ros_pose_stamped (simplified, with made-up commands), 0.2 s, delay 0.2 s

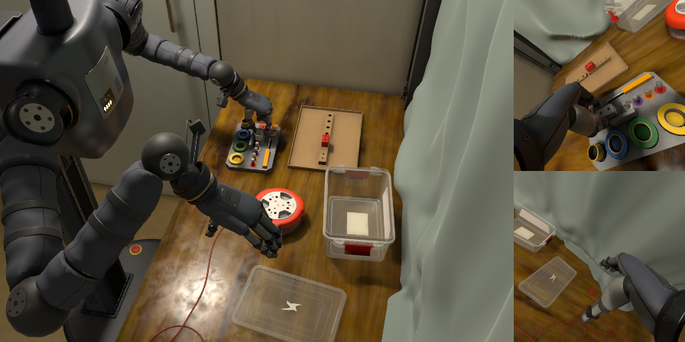R 490 -312 383, 0 0 -100, 100 0 0, 96, tips 15 -12 123, 21 106 124, 4 106 125, -13 107 122, -28 104 102. L 389 345 49, 3 0 -100, -100 -4 -3, 7, tips 15 -31 124, 15 -61 125, 7 -45 62, -10 -42 56, -22 -42 51. Base. Camera 646 -854 1123, -16 68 -72, 98 19 -4
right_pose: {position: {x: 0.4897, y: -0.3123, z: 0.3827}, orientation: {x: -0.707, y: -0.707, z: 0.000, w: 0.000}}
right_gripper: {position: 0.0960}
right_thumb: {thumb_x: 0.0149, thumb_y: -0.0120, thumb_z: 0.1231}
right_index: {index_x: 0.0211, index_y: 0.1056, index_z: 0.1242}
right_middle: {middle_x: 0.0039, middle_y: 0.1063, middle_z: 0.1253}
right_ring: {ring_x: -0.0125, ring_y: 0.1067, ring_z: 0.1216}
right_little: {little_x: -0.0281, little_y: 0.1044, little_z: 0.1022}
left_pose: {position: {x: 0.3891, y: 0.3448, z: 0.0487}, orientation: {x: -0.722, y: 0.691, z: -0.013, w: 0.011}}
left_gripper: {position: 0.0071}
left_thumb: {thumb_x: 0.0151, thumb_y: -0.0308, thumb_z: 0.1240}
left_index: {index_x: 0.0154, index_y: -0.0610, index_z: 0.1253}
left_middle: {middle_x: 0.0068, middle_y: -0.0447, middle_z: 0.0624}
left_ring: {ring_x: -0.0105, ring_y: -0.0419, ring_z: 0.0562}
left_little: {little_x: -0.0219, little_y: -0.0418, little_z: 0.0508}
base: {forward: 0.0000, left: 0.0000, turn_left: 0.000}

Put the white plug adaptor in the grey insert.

left_pose: {position: {x: 0.3894, y: 0.3447, z: 0.0448}, orientation: {x: -0.723, y: 0.691, z: -0.014, w: 0.011}}
left_gripper: {position: 0.0000}
left_thumb: {thumb_x: 0.0168, thumb_y: -0.0493, thumb_z: 0.1175}
left_index: {index_x: 0.0183, index_y: -0.0437, index_z: 0.1188}
left_middle: {middle_x: 0.0068, middle_y: -0.0448, middle_z: 0.0623}
left_ring: {ring_x: -0.0106, ring_y: -0.0417, ring_z: 0.0564}
left_little: {little_x: -0.0213, little_y: -0.0413, little_z: 0.0511}
base: {forward: 0.0000, left: 0.0001, turn_left: 0.000}
